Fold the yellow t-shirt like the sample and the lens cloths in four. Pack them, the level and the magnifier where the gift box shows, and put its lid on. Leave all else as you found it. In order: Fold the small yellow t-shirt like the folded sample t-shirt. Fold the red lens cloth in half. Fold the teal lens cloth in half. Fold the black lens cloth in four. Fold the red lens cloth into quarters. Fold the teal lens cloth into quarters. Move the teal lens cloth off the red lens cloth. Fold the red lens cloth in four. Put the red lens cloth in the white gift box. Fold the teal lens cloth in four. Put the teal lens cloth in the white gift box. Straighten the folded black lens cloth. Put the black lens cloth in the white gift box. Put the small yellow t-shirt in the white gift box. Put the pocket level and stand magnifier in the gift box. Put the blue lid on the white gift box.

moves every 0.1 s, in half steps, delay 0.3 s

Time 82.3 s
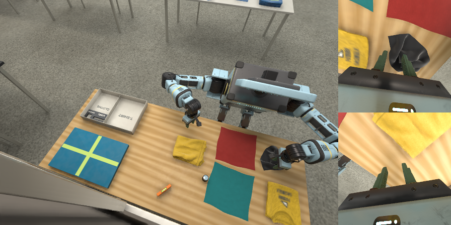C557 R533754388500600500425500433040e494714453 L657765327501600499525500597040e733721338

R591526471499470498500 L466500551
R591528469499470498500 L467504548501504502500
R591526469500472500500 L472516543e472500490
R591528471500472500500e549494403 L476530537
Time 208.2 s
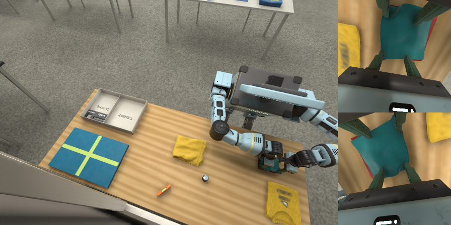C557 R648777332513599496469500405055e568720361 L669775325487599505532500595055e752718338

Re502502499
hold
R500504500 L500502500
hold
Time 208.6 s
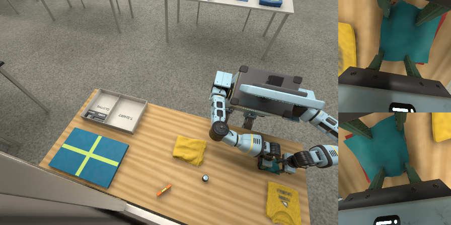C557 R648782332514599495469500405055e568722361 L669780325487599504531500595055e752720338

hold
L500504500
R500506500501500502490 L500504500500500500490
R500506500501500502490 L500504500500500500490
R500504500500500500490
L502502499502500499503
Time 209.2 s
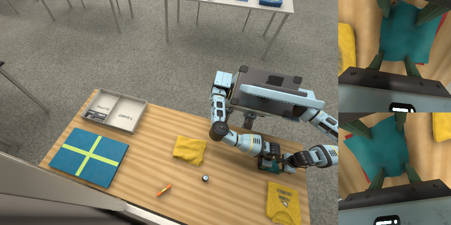C557 R648781332514599495469500405055e568722361 L669780325487599504531500595055e752720338

R499504498500500500509
hold
R500504500 L500502500
hold
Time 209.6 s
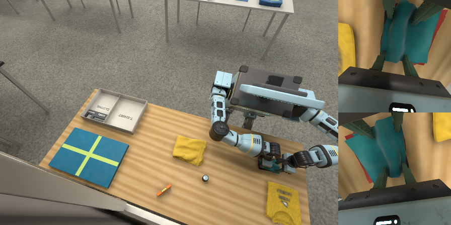C557 R648782332513599496469500405039e568722361 L669780325487599505531500595048e752720338

L500502500500500500500
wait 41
R500504500500500500490 L500502500500500500490
R500504500500500500490 L500502500500500500490
hold
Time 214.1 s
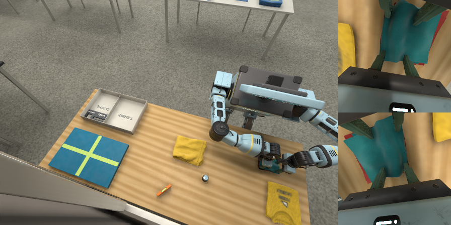C557 R648782332513599496469500405048e568722361 L669780325486599505531500595048e752720338

hold
R497504499500500500493 L500502500500500500494
hold
R500504500
hold
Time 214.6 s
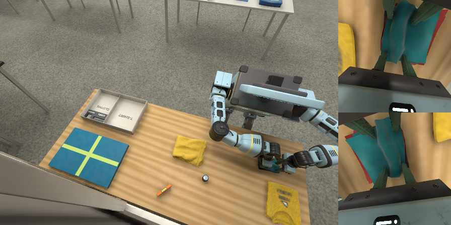C557 R648782332513599496469500405039e568722361 L669780325486599504531500595039e752720338

R500504500501500502492 L501502497502500499492
hold
L500502500
hold
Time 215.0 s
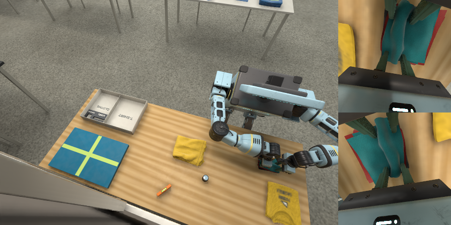C557 R648782332514599496469500405033e568722361 L669780325486599504531500595033e752720338

R500504500500500500492 L500502500500500500494
hold
R499504498
R499504498500500500491 L500502500500500500492
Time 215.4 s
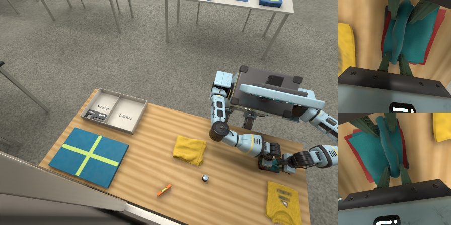C557 R648782332513599496469500405026e568722361 L669780325486599505531500595025e752720338

hold
R500504500500500500493 L500502500500500500495
hold
hold
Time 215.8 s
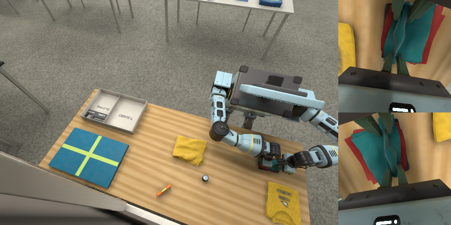C557 R648782332513599496469500405015e568722361 L669780325486599505531500595013e752720338

R497504499500500500494
R497504499500500500494
R500506500500500500495
R500506500501500502495
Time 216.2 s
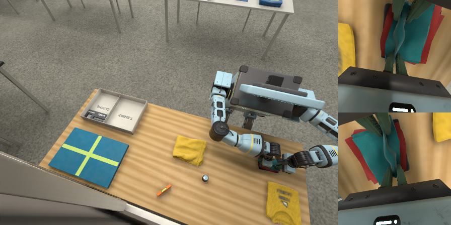C557 R648782332513599496469500405013e568722361 L669780325486599505531500595008e752720338

R498504501501500502495
R498504501500500500495
hold
hold
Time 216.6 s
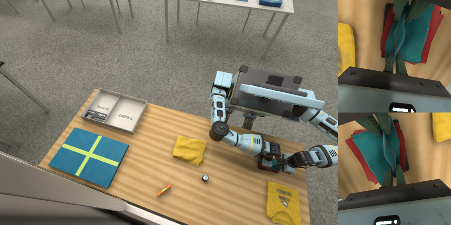C557 R648782332513599495468500405009e568722361 L669780325486599505531500595008e752720338

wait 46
R500498500 L500496500
R498488501 L500486500
R499476503 L502476499
R501466502 L503468501e499478503
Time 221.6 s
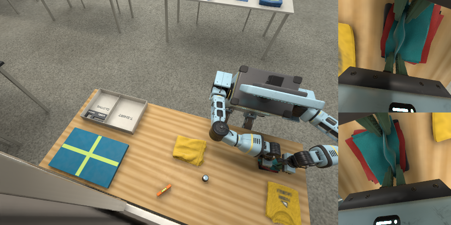C557 R648781332513599495468500405008e568722361 L669780325486599505531500595008e752720338

R501462502 L501464502500500500495e501478502
R501464502 L499464503
R499466504 L499464504
R498460507 L499462504
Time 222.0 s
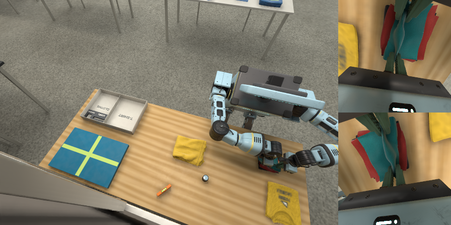C557 R648777332513599495468500405008e568719361 L669775325486599505531500595006e752718339

R497464509 L498464507
R496464508e497476503 L498464507
R498464507e497472503 L498464507
R498464507502498499500 L498466507
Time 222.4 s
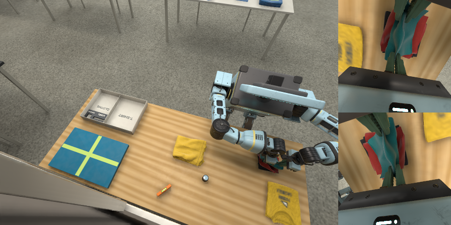C557 R648769333513599495468500405008e567715361 L669767326486599505531500595004e753715339

R498470507 L497472505
R497478505500500500500 L499480503
L499490503
R500498500
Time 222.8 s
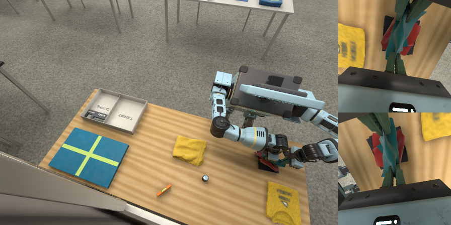C557 R647760335513599496469500405008e567709362 L669759328486599505531500595004e752711339

hold
hold
hold
hold
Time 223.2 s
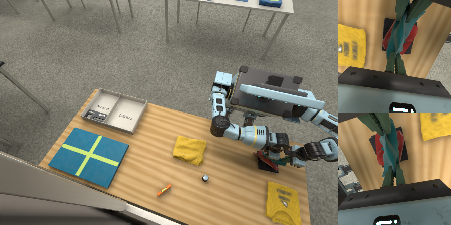C557 R647758336513599496469500405008e566709363 L668757328486599505531500595004e752711339

hold
R500492500 L500492500e496486501
R498482501 L500484500499500498500e498484501
R498470501 L497472499
R496464501 L496466501
R496462501 L496462501
R496462499 L498464501
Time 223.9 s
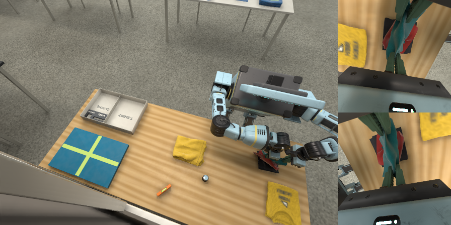C557 R647756336513599496469500405008e567707363 L668755328486599504531500595004e752709339

R494462502 L496464499
R492462502 L492464502499500498500
R487464504 L487464506
R483466507 L483466507
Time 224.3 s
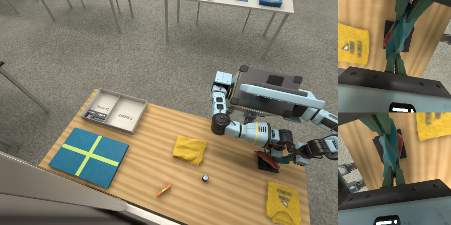C557 R646748336513599496469500405008e567704364 L668747329487599504531500595004e750706339

R482466510 L482468508
R482468510 L482470508e480474496
R485474507 L485476505
R489482506 L489482504
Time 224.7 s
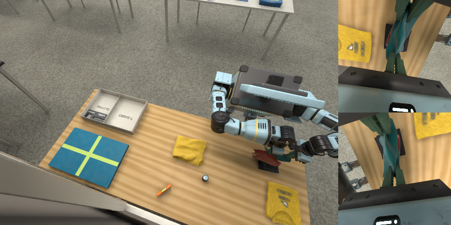C557 R644740337513599496469500405008e565700365 L665739330488599504531500595004e747702337

R494490502 L494490502
R498496501
hold
hold
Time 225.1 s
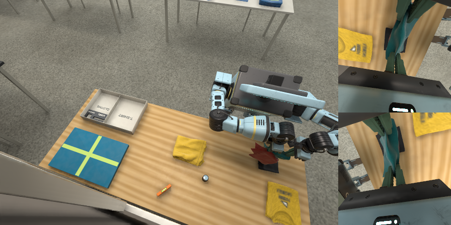C557 R641735338513599496469500405008e562698366 L662734331488599504531500595004e743698337

hold
hold
hold
hold
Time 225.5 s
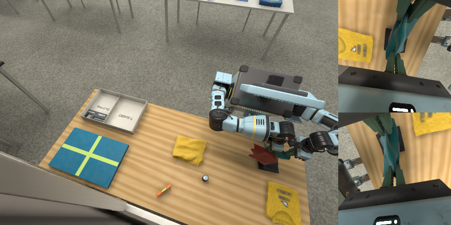C557 R640734339513599496469500405008e562697366 L661733331487599504531500595004e743698337

R490500507 L492500509
R479500519e473496508 L481500519
R465498530e462490514 L466498532
R456496539e453494517 L458496539
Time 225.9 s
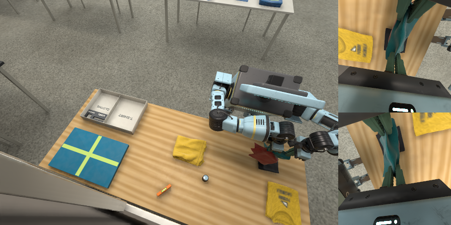C557 R640734339513599496469500405008e562697366 L661733331487599504531500595004e743698337

R453496542 L455496542501500502500
R453498542500500500500 L455498542
R455498542 L455498542
R455498542 L455498542
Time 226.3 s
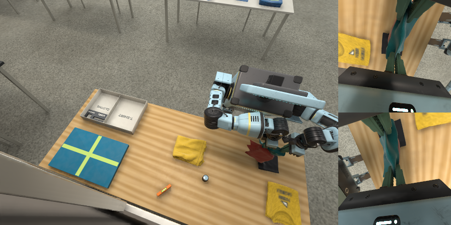C557 R634734345513599495469500405008e554696369 L655733337488599504531500595004e737695335

R452498540 L455498542e452474494
R452500540 L454500540
R452504540 L451502539
R451506537e452502534 L451506537
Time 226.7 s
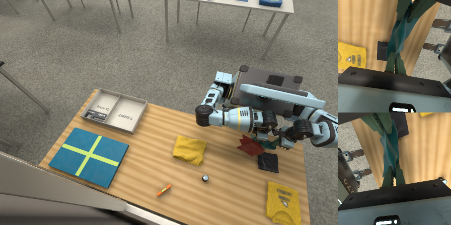C557 R624733354514599495469500405008e543697374 L645732347487599504531500595004e727691332

R451508537 L451508537
R451508539 L451508537
R452510534 L454508534e446484502
R456514527 L458514526e453490503
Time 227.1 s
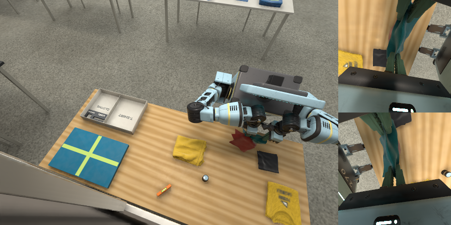C557 R613734362514599495469500405008e532699381 L635733355487599504531500595004e715686331

R468530506506502500500 L468530506506500498500e466512492
R478546484510502499500 L479546486510500497500e480530483
R485548467508500498500 L485550467508500499500e492538482
R485544461504500499500 L487548460506500500500e497536484
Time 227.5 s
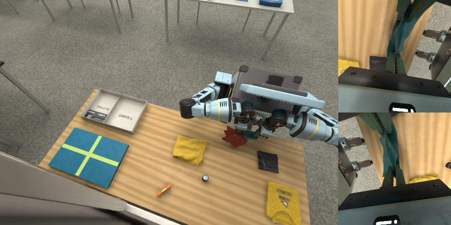C557 R603736370514599495469500405008e522702388 L624735363487599504531500595004e703683331

R485542459502500499500 L487544458504500499500
R485542459502500499500 L487542458
R485542459504500499500 L487542458502500499500
R486542456 L489542457504500499500
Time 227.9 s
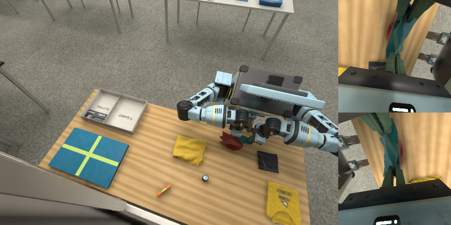C557 R598747363515599501468506405008e519712389 L620747356489599511531493595004e700693327

R486540456502500499500 L489542457
R486540456 L487542458502500499500
R484540457 L487542458e492522494
R484540457 L486542456
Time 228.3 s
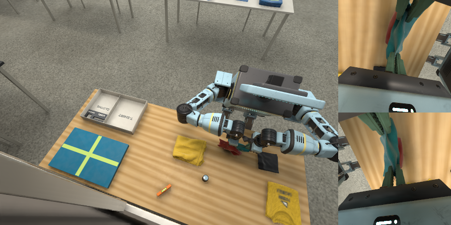C557 R596756355516599504468509405008e519717388 L617754348489599513531491595004e699698325

R485540454498500501500 L486540456498500501500
R485538452496500501500e505512494 L488540456496500499500
R485540452496502501500 L487540454494500502500
R483538453494502502500 L485540454
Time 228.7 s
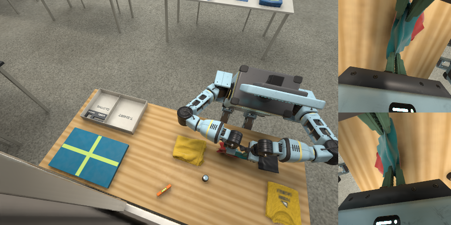C557 R592766344516599505469509406008e521723386 L613765337489598514531490595004e696706323

R484538455494500502500 L485540454496500501500
R484536455494500502500 L485538454494500500500
R485528461490500503500 L487530460490500501500e485508500
R490518470489500504500 L492520469489500504500e492500501
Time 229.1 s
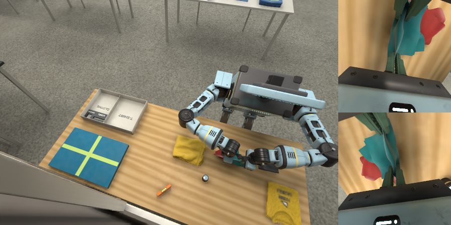C557 R589774335515599502468507405008e522726385 L611772328488599511531493595004e694710322

R495508483 L497508484
L500502494
hold
hold
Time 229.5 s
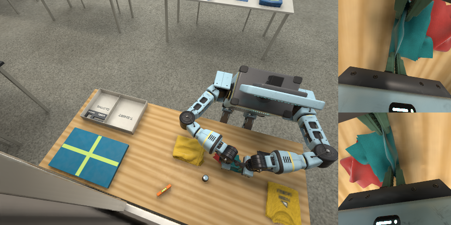C557 R586780326513599496468500405008e524729383 L608779319487599505532500595004e691713322

hold
R498500494498500501514
R494502489498500501531
R494502487
R497502484499500498531
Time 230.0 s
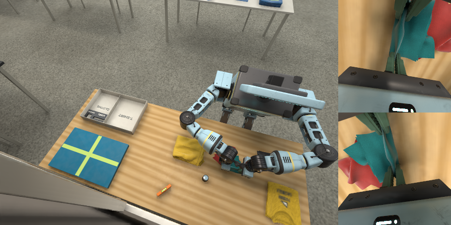C557 R586780326513599496468500405008e524729383 L608779319486599504532500595004e691713322

R496502482
R495496483500500500500
R494474489
R494452495e498472501
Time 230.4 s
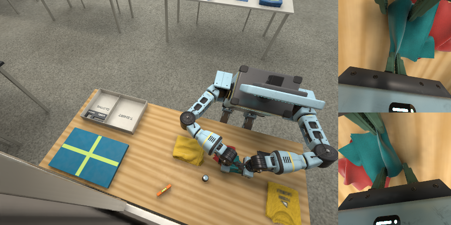C557 R585781323513599495468499405052e525729382 L608779319487599504531500595004e691713322

R489434506e492462507
R484430509e488462510
R488456508
R497486503
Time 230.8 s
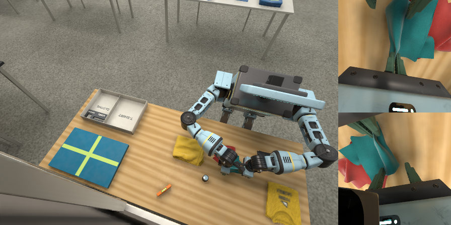C557 R583774321513599495468499405055e525724382 L608779319487599504531500595004e691713322

hold
hold
L504500492
L508500485
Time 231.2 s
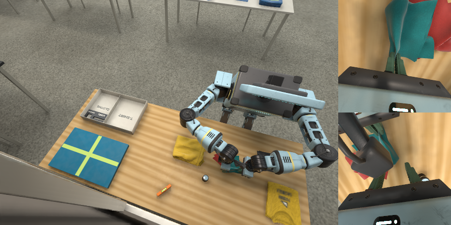C557 R581766322513599495468499405055e524721383 L608779319487599504531500595004e691713322

L511502475
L516502470
L516502465
L516502465
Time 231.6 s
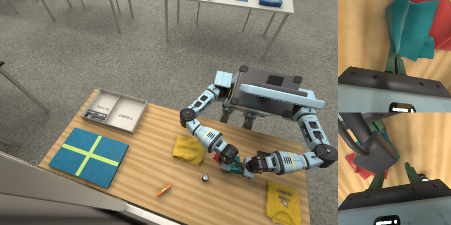C557 R581766322513599495468499405055e524721383 L609779317487599504531500595004e692714322

L516502465
L516502465
L516502464
L516502465
